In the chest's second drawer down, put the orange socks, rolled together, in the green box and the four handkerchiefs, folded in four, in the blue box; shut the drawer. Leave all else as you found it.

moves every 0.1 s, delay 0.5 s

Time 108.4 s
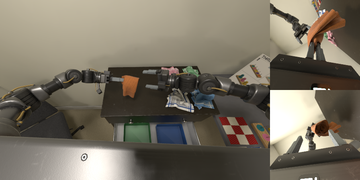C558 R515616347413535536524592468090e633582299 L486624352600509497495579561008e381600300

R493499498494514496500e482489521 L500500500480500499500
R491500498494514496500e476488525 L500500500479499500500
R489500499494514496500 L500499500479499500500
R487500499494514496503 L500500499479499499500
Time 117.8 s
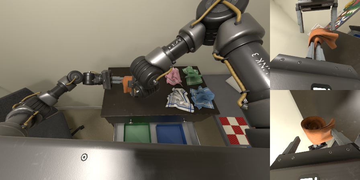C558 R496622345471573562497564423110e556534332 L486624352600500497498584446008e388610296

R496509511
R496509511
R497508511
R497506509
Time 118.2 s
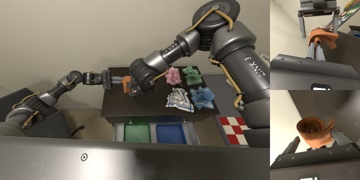C558 R494626347471573562497564423110e557539333 L486624352600500497498584446008e388610296

R498505507
R498503504
hold
hold
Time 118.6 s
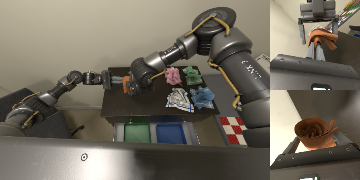C558 R493630351471573562497564423110e559543333 L486624352600500497498584446008e388610296

hold
hold
hold
hold
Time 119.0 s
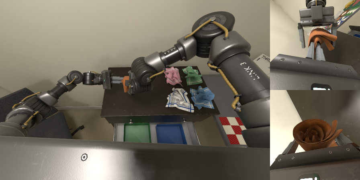C558 R492631353471573562497564423110e560545333 L486624352600500497498584446008e388610296

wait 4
R501500500500500500497
R501500500500500500496
hold
R500500500500500500497
hold
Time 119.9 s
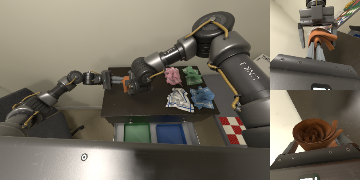C558 R492631353471573562497564423110e560545333 L486624352600500497498584446008e388610296

R500499500500500500497
hold
R500499499500500500497
R500500499
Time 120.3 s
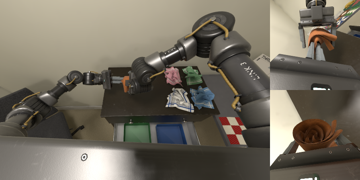C558 R492631353471573562497564423103e560545333 L486624352600500497498584446008e388610296

R500500500500500500497
hold
R500500500500500500497
hold
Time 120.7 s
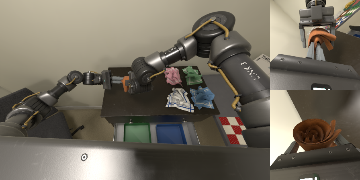C558 R492631353471573562497564423097e560545333 L486624352600500497498584446008e388610296

R500500500500500500497
hold
R500500500500500500497
hold
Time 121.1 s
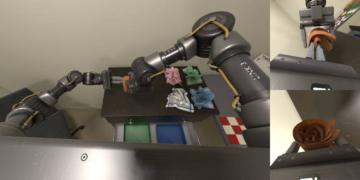C558 R492631353471573562497564423091e560545333 L486624352600500497498584446008e388610296

R500500499500500500497
hold
R500500500500500500497
hold
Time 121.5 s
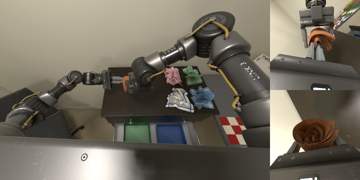C558 R492631353471573562497564423085e560545333 L486624352600500497498584446008e388610296

R500499500500500500497
hold
R500499500500500501497
R500500500
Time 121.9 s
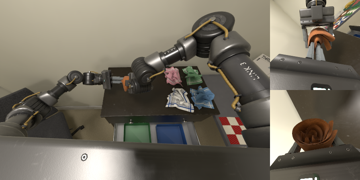C558 R492631353471573562497564423079e560545333 L486624352600500497498584446008e388610296

R501500500500500500497
hold
R500500499500499500497
hold
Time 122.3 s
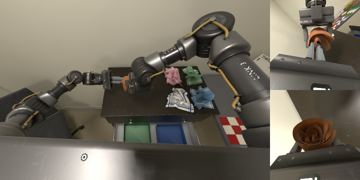C558 R492631353471573562497564423073e560545333 L486624352600500497498584446008e388610296

R500500500500500500497
hold
R500500500500500500497
hold
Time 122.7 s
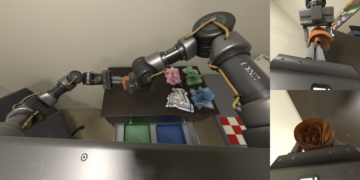C558 R492631353470573562497564423067e561545333 L486624352600500497498584446008e388610296

R500500500500500500497
hold
R500500499500500500497
hold
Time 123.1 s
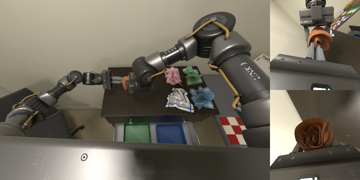C558 R492631353470573562497564423061e561545333 L486624352600500497498584446008e388610296

R500500499500500500497
hold
R500500500500500500497
hold
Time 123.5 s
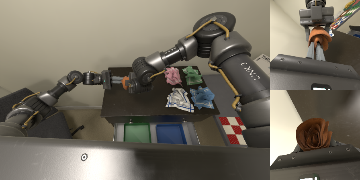C558 R492631353470573562497564423055e561545333 L486624352600500497498584446008e388610296

R500500500500500500497
hold
R500500500500500500497
hold
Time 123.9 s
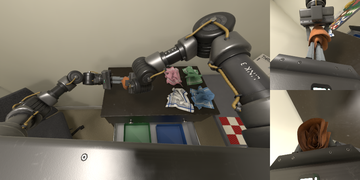C558 R492631353470573562497564423050e561545333 L486625352600500497498584446008e388610296

R500500499500500500497
Re497497500
R500500499500500500497
hold
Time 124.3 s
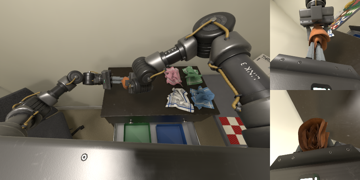C558 R492631354470573562497564423045e561545333 L486625352600500497498584446008e387610296

R500500499500500500497
hold
R500501500500499500497
hold
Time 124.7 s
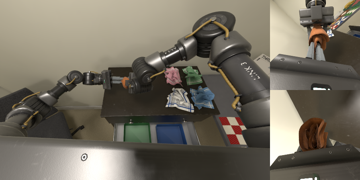C558 R492631353470573562497564424040e560544333 L485624352600500497498584446008e387610296

hold
R500500499
hold
hold
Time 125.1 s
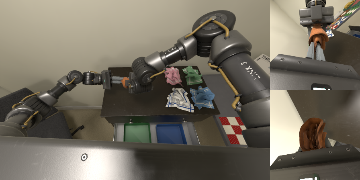C558 R492631354470572562497565424036e560545333 L485624352600500497498584446008e387610296

L501499500500500499510
L501499500500500499508e499497501
hold
R500500500500500499497
R500500500500500499509
R500499500500500500497 L500500500
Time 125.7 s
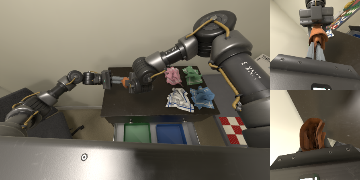C558 R492631354470572562497565424036e561545333 L486624352600500497498584446008e387610296

hold
hold
hold
R500500500500500500497
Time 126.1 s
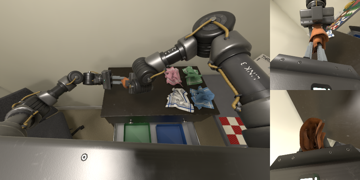C558 R492631353471573562498564423033e560545333 L486625352600500497498584446017e387609296

hold
hold
hold
hold
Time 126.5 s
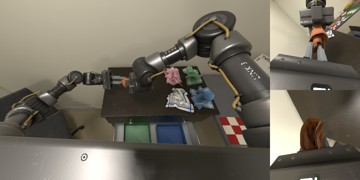C558 R492631353470573562498564423031e561545333 L486625352600500497499584446017e387609296

hold
L498500500
L494500500
L491500500
L489500500
L489500500
L488500500
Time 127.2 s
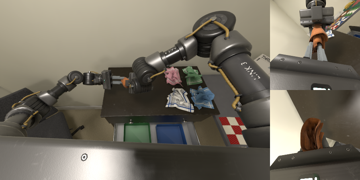C558 R492631353470573562498564423029e561545333 L485625352600500497498584446017e387609296

L488500500
L488499500
L488499500
L487500500
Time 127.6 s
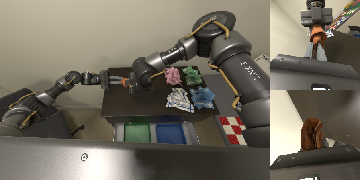C558 R492631353470573562498564423029e561545333 L481625352600500497499584446016e385608296

L487500501
L487500501
L488500501
L489500500
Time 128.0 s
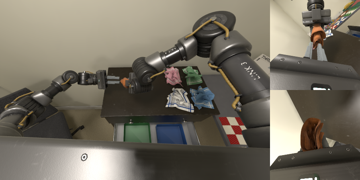C558 R492631353470573562498564423029e561545333 L477624352600500497499584446016e382607295

L490499500
L492500500
L496500500
hold
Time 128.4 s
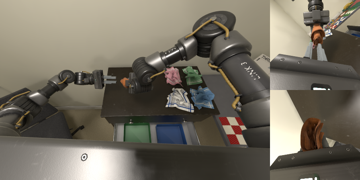C558 R492631353470573562498564423029e561545333 L471625353600500497499584446016e380605294

hold
hold
hold
hold
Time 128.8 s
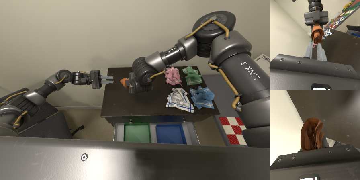C558 R492631353470573562498564423029e561545333 L468625353600500497499584446016e379604294

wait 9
R501501494499500500500 L498498500502500502500
R501503488498500501500 L497497500505500504500
R501504483498500501500 L495496500507500505500
R502505481497499502500 L494496499508500506500
R503506477496499502500 L493495499509499507500
R504506476496499502500e499503501 L493495500511499508500
R503506473496499502500e495503500 L492495500512500508500
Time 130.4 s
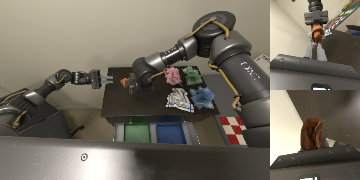C558 R492632351470573561498563423029e560545333 L467624353600502497497585448016e378603294

R502507472496499502500e494505500 L491494500512500509500
R503508471496499502500e494508500 L491494500512500509500
R503508472496498502500e496508500 L492493501513499510500
R503508472495498502500e496507500 L492494501513499510500
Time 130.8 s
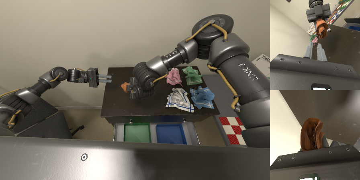C558 R493634343467575557497560420029e560547333 L465622352599512499489590459016e373599293

R503508472495499502500e493508499 L493493501513499510500
R503508474495499502500e495508499 L493494500513500510500
R503508475496499502500e494510499 L493494500513500510500
R503508478496499502500e497510499 L495496500513500509500
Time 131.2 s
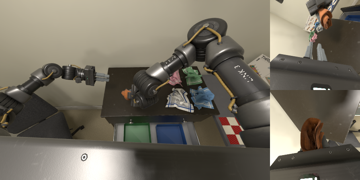C558 R495637330464578552497555416029e559550333 L461620353597526503475594477016e369593292

R502507480496499502500e498509499 L496495501513500508503
R502507483496499502500e500507499 L497495500513503508500
R502507484497499502500e499508498 L498494500513506507504
R502507484497500501500e496510499 L498495499513508507500
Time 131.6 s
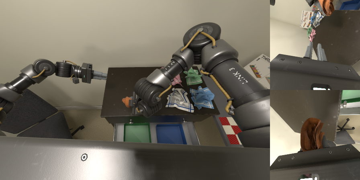C558 R496640322461579547497550413029e556553333 L459618353593537508464593492016e365588290

R501506484497500501497e495510499 L498495499513509506500
R501505485497500501496e495508499 L498495499514510507500
R501506485497499501500e496506499 L498495499515510507504
R501505486497499501500e496505498 L498494499516510508500
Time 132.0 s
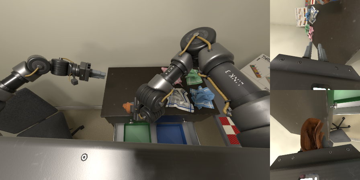C558 R497643314458580543497546411029e555556333 L457615353589545512454588510020e363584290

R502505486497500501500e494506499 L498495498516510508500
R501505486497500501500 L498494498516510508500
R501505486497500501500 L498495498516510508503
R501506487 L498494499516511508500
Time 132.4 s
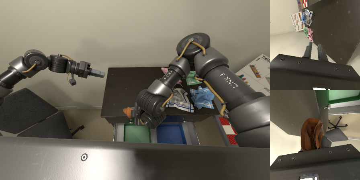C558 R497646308457581539497542409027e553560332 L456614353585551510449580532024e363580293

R501506487497500501500 L498495499516511508500
R501506488 L498495499516510507500
R501506488497500501500 L499496499515510507504
R501506488497499501500 L499495499515509507500
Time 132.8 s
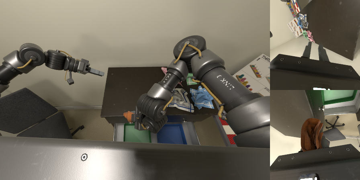C558 R498648302456582535496538407027e551562332 L455611352580559511447561559027e362576294

R501506488 L499495499514509507500
R502507489497500501500 L499495500514509507500
R501507489497500501500 L499496500513509507503
R501508491497500501500 L498497499512508506500
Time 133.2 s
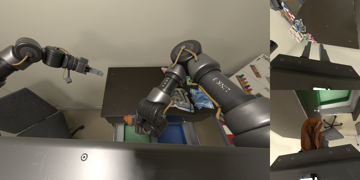C558 R498650298455583533496535406026e549566331 L454610352576564513451544575031e362573296

R501508491497499501500 L499496500511507505500
R502509491497499501500 L499497500510506505500
R502510491496500501500 L500497500509505504504
R501510492496500502500 L500498499507505504500
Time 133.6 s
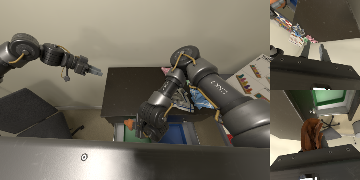C558 R499653294454584530496531405026e553572330 L454608352572568516458524587034e362570297

R502511493496500502500 L499498499506504503500
R502512493496499502500 L499498500505503502500
R502513494497499501500 L500498500503502501500
R502516495499500500500
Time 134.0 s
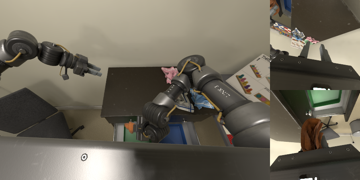C558 R499656290453584526497527404026e563582328 L454607352568570520464508593038e362569297

R503521496502501499500 L500500500
R503529496504501498500e528537468
R504537497505501497500 Le499496500
R505542498505501496500e524536461
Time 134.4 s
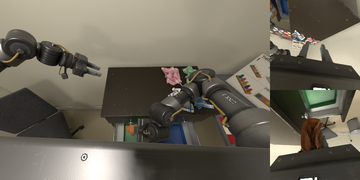C558 R499662287451585521497522403026e579594321 L453606352567571522469500595038e361568297

R506545498506501496500e514532464
R506548499507501496500e499526473
R505550500507501496500e491526475
R502548501507502496500e489528471
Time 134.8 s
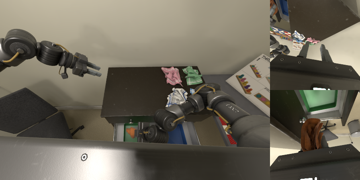C558 R501672286454585525496526404026e590607310 L453606352567571522469500595038e362568297

R502546501507502496500e490529466
R502542503507502496500e489525466
R502539506507502496500e488521471
R501537511507502496500
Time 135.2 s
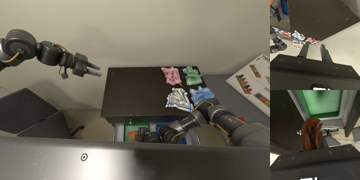C558 R503692286460585532497534406026e591619298 L453606352567571522469500595038e361567297

R501537516507502496500
R501536521507502495500
R502535523507503495500
R502532523507503496500
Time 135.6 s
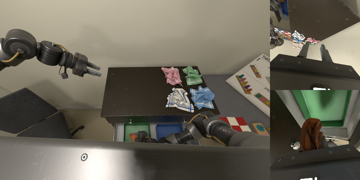C558 R504709287466584541496543410026e588630285 L453606352567571522469500595038e361567297

R502529521506502497500
R502524519505502497500
R502520516504501497500
R501512510502501498500
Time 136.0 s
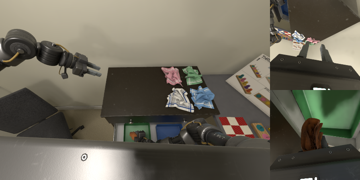C558 R504724294472582550497552414026e580634279 L453606352567571522469500595038e361567297

hold
hold
hold
R500500500
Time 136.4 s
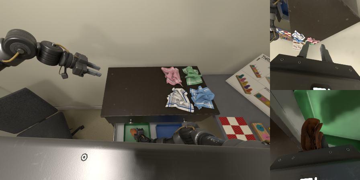C558 R505734302477579557497558419026e571637275 L453606352567571522469500595038e361567297

hold
hold
hold
hold
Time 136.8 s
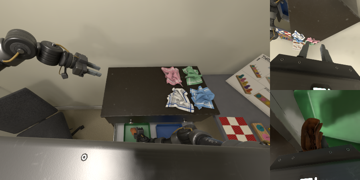C558 R505735303478579557497558419026e570637274 L453606352567571522469500595038e361567297

hold
hold
R500501500
Re499500503 L500501500
R500501500 L500502500
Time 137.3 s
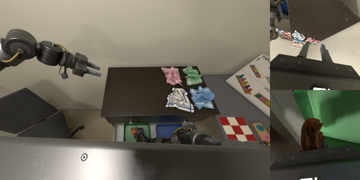C558 R505735303478579557497558419026e570637274 L453606352567571522469500595038e361567297

R500501500
R501502500 L500502500
R500502499e500503500 Le500503500
R500502500e501504501 L501502499
R500503500e501504501 L501502499
R501503501e500503500 L500503500
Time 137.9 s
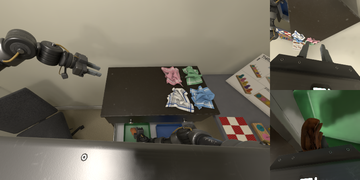C558 R505735303478579557497558419026e569637275 L453606352567571522469500595038e361567297

R500503500e500503500 L500503500
R500503499e500504500 L500504500
R500503499e500504500 L500504500
R500504500e500504500 L500504500
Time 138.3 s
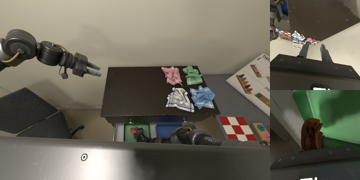C558 R505735303478579557497558419026e570637275 L453606351567571522469500595038e361567297

R500504501e500504500 L500504500
R500505500e500505500 L500504500
R500504500e500505500 L500504500
R501504500e500505500 L500504500
